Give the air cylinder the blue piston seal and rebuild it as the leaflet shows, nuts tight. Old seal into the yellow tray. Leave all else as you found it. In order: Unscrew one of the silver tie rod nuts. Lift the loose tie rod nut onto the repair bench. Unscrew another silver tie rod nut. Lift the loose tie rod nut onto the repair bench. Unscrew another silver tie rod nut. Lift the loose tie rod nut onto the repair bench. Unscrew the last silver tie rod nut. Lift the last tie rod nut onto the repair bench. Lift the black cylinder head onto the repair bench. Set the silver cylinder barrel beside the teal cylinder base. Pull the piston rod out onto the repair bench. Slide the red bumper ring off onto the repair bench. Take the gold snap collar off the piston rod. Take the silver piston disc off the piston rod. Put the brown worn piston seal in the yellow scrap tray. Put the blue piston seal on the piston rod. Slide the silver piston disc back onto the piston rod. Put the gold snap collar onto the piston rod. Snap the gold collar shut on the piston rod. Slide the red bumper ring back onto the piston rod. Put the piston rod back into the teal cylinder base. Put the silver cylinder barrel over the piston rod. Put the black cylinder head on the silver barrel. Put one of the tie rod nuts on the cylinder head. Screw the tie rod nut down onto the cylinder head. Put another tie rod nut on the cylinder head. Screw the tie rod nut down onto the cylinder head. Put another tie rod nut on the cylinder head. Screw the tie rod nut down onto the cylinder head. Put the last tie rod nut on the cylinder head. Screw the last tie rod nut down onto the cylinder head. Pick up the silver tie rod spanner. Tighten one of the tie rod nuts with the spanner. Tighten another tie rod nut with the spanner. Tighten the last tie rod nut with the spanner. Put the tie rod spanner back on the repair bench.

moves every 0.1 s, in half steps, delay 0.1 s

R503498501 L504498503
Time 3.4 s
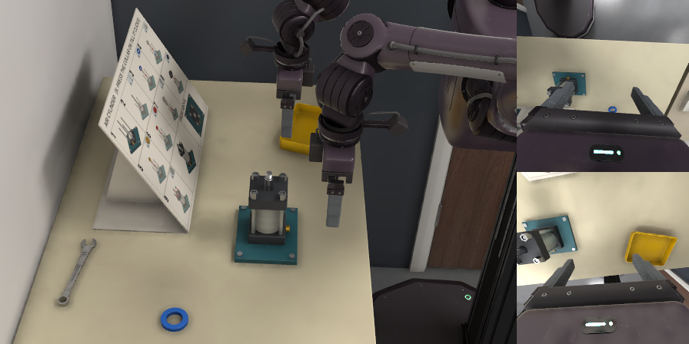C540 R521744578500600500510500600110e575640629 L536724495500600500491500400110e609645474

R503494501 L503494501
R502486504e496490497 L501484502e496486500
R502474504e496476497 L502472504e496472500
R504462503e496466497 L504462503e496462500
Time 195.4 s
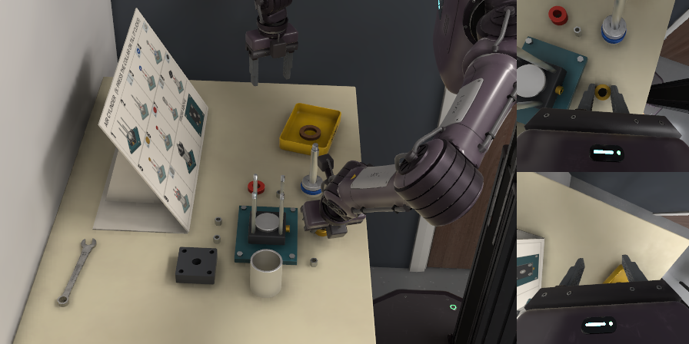C540 R514768646500600500592500538070e561656686 L538784541489585552598500521029e565675450

hold
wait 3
L501474502
L500448509
L499428523
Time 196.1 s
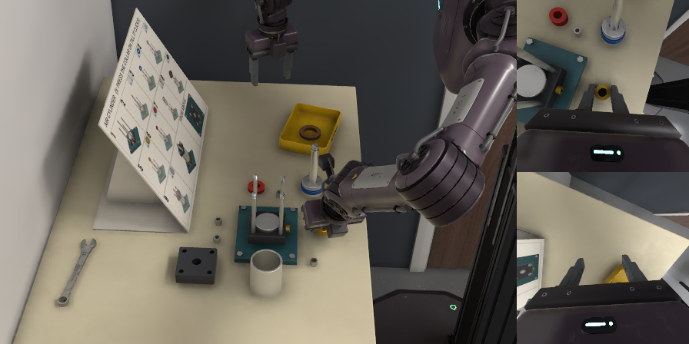C540 R514768646500600500592500538070e561656686 L538782541488584552598500521029e566674450

L498416539
L496414552499500498500
L493418560
L494422566
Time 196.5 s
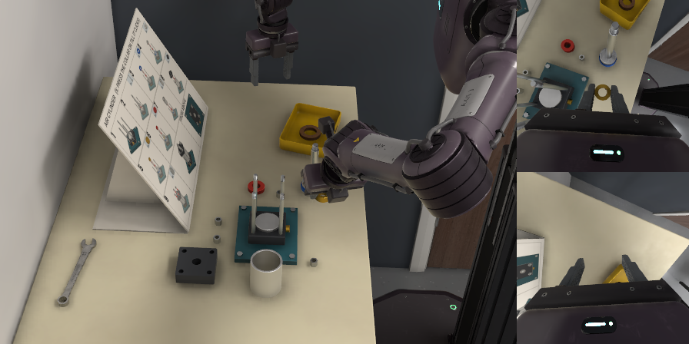C540 R514767646500600500592500538070e561656686 L537764548488585552598500521029e565669449

L495426571
L495438575
L494458574
L495496550e452498546
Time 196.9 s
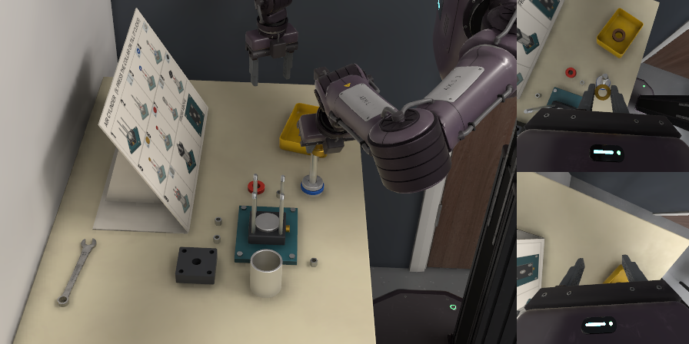C540 R514768646500600500592500538070e561656686 L535749564489585552598500521029e553666457

L500526521
L503524501
L503508496
hold
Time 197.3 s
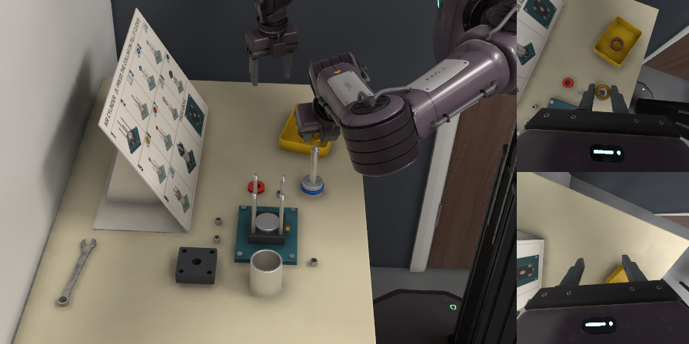C540 R514768646500600500592500538070e561656686 L534751571489585552598500521029e546667464

hold
L503510501
L503520501
L502526499
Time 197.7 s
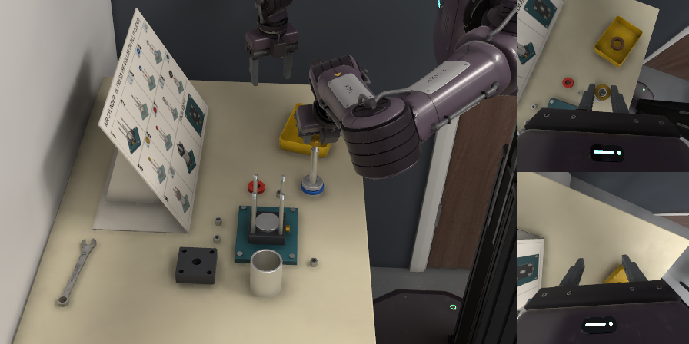C540 R514768646500600500592500538070e561656686 L534752571489585552598500521029e546667464

L504530498
L504546498
L502560499
L502568499
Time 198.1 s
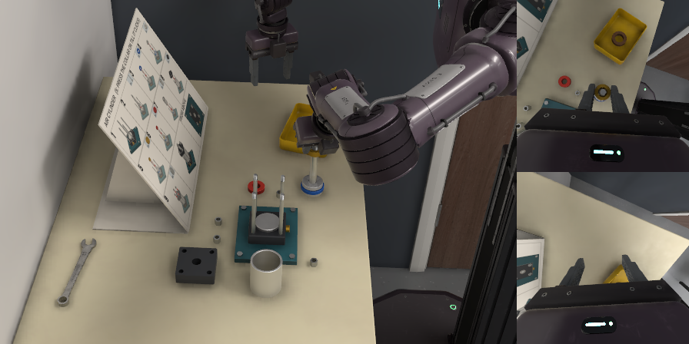C540 R514768646500600500592500538070e561656686 L534760571489585552598500521029e546672465

L502568499
L502556499
L502536499501500502514
L502516499
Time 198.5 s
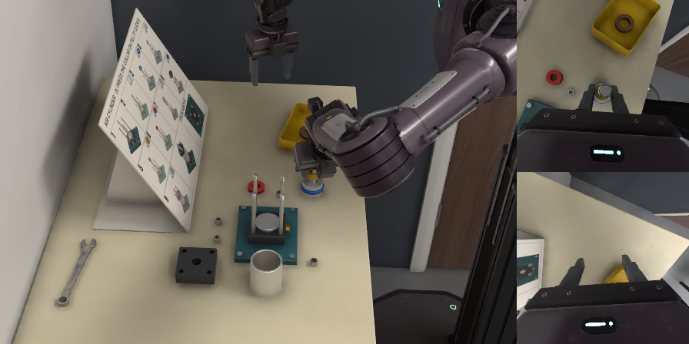C540 R514768646500600500592500538070e561656686 L534774571489585552598500521029e546679468

L502504499
hold
hold
hold
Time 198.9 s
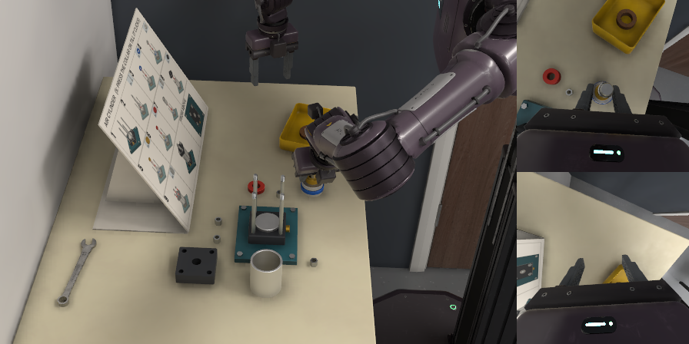C540 R514768646500600500592500538070e561656686 L534777571488585552598500521042e546681468

hold
hold
L502482499e494486501
L503470501500500500476
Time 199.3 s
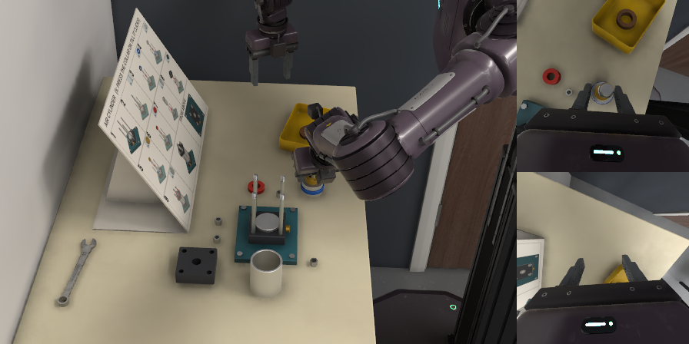C540 R514768646500600500592500538070e561656686 L534776571489585552598500521043e546681468

L501478502
hold
hold
hold
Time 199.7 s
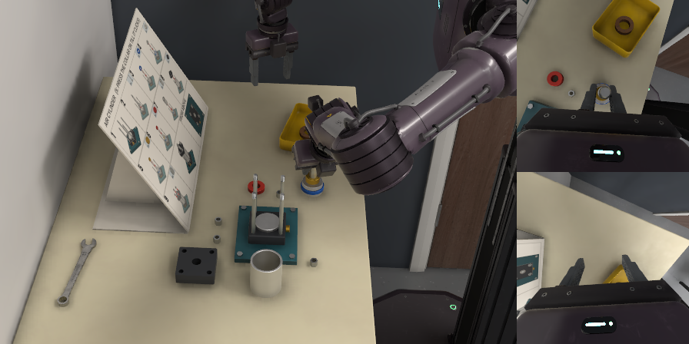C540 R514768646500600500592500538070e561656686 L534773572489585552598500521019e545678468

hold
L504500498
L504506498
L502514499
L502516499
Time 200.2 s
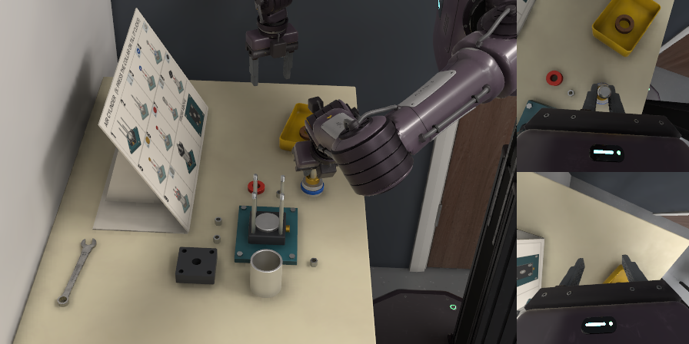C540 R514768646500600500592500538070e561656686 L534774571489585552598500521019e545678468

L501518497
L501526497
L501532497
hold
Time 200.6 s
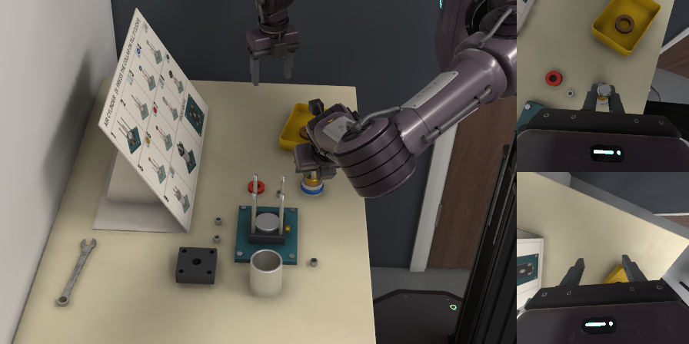C540 R514767646500600500592500538070e561656685 L534774572488584553598501521019e546679468

hold
L501520497
L501510497
L501500497
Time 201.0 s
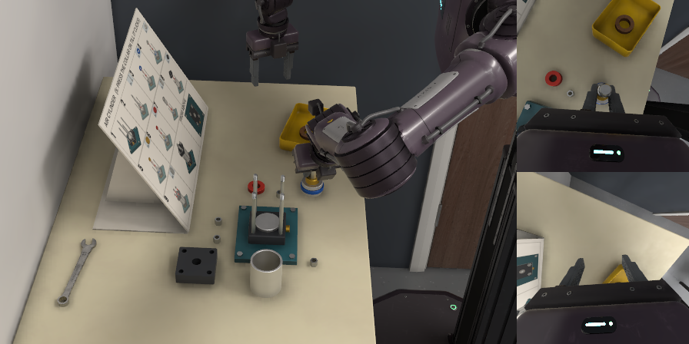C540 R514768646500600500592500538070e561656685 L534774572489584553598500521019e546679468

L502492499498500501524
L502490499
hold
hold
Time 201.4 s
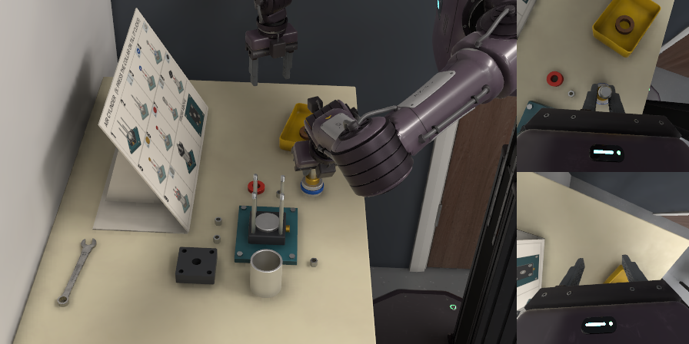C540 R513768646500600500592500538070e561656686 L534773572489585552598500521023e545679468

hold
hold
L502502499
L503514496
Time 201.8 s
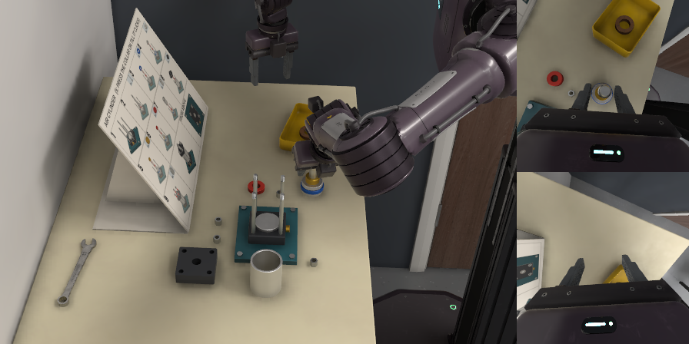C540 R514768646500600500592500538070e561656686 L534773572488585552598500521043e546678468

L503524494
L503516496500500500500
L502506499
hold
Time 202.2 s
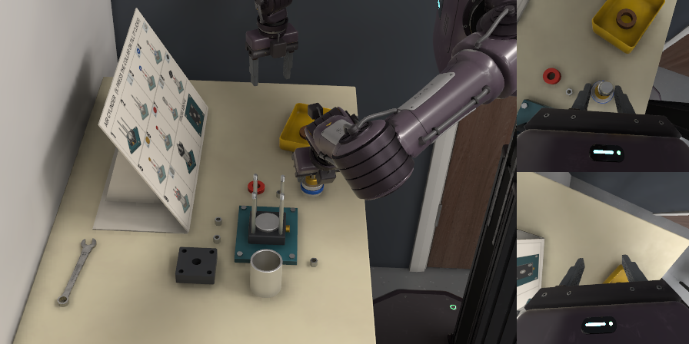C540 R514768646500600500592500538070e561656686 L534777571488585552598500521043e546680468

L502498499500500500460
L502498499500500500460
L502498499500500500460
hold
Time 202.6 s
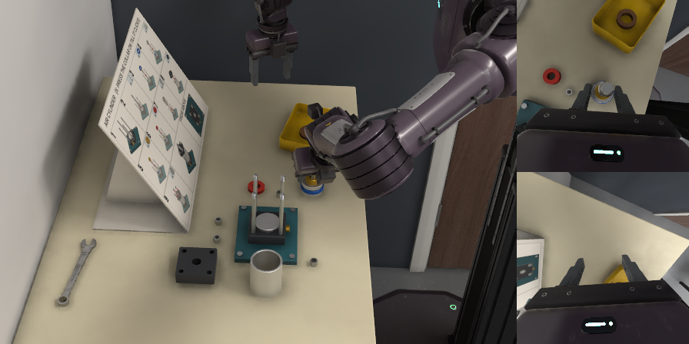C540 R514768646500600500592500538070e561656686 L534777571489585552598500521036e546680468

L502500499500500500470
hold
L502498499
L502492499
L502484499
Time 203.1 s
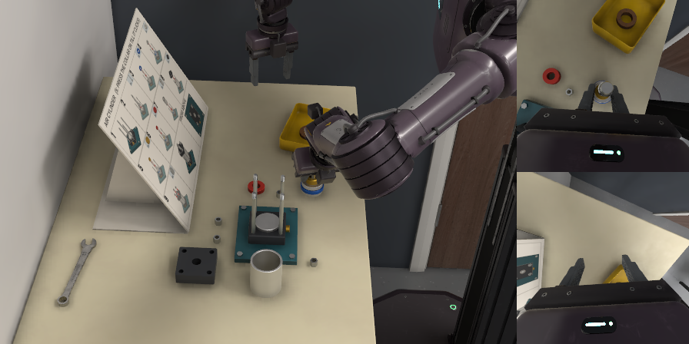C540 R514768646500600500592500538070e561656686 L534777571489585552598500521029e546680469

hold
hold
L504494498
hold
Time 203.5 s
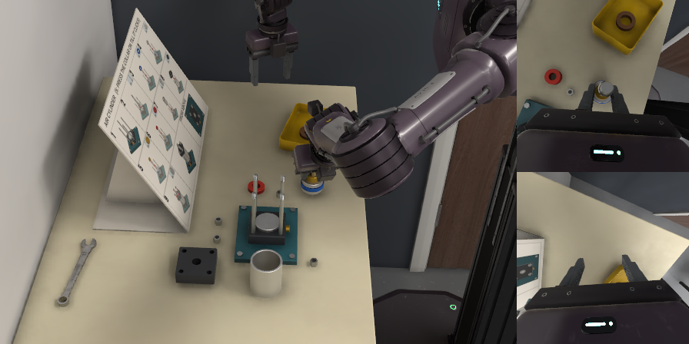C540 R514768646500600500592500538070e561656686 L534775571489585552598500521029e546679468

hold
L502506499
L500514500501500502514
L502510499
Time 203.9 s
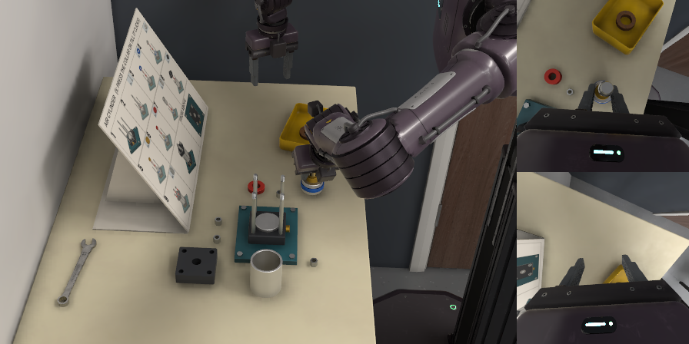C540 R514768646500600500592500538070e561656686 L534776571489585552598500521029e546680468

hold
hold
hold
L502500499
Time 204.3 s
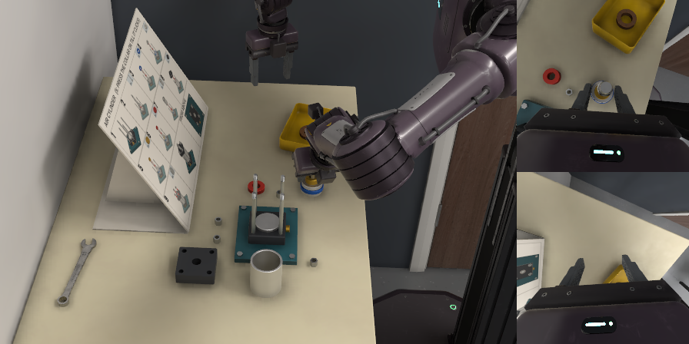C540 R514768646500600500592500538070e561656686 L534777571488585552598501521043e546680468

hold
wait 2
L505472479499496498500
L504444461499492498500
L499426451497482499500
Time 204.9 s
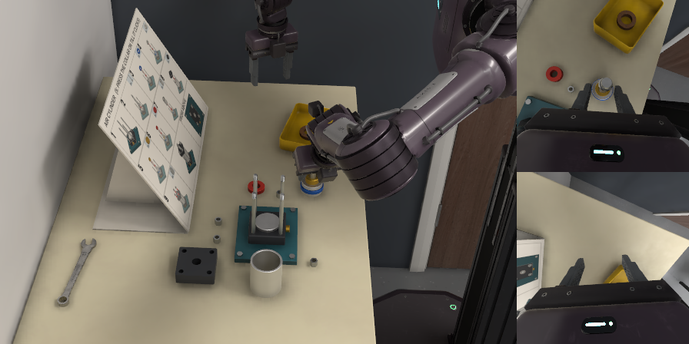C540 R513768646500600500592500538070e561656686 L534772568488585551597500523043e547679467

L492416450496474497503e532450458
L480408458496470497500e523446472
L470408473495466498505
L456412489496460500500
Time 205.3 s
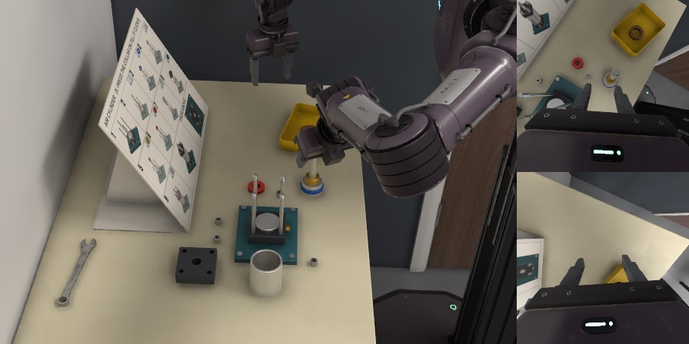C540 R514768646500600500592500538070e561656686 L531754559479586546591499542043e554668457

L444424505497454499506
L435470523500450500500
L430522535501450502500
L446562535502460504500e444532573
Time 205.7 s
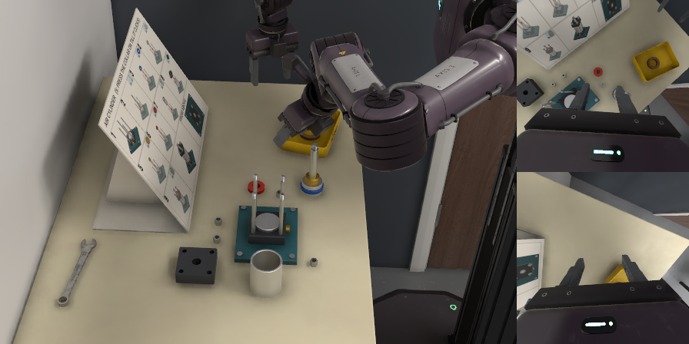C540 R514767646500600500592500538070e561656686 L518743561465587535570500571049e548662462

L462584527502470504500
L475594520502478504500
L483598516502482504500
L488598511502484504500
